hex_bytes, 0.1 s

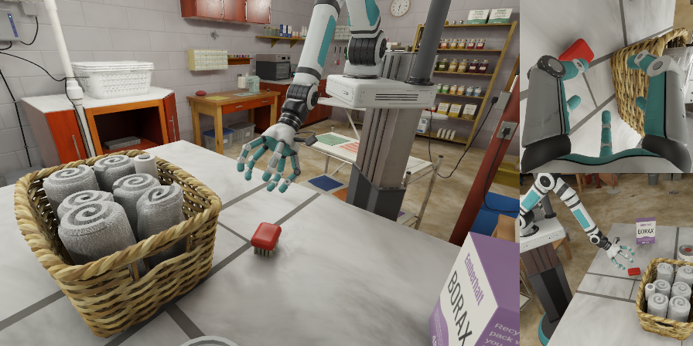R 13 296 586, -41 72 -56, -90 -22 37, 98, tips 0 -55 147, 57 -19 147, 37 51 147, -32 44 147, -52 -17 147. Camera 467, 1 43 90, 100 -2 0

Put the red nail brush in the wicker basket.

78576D8A48A685B76C62E8008008007EC807800800800800800800800800800800
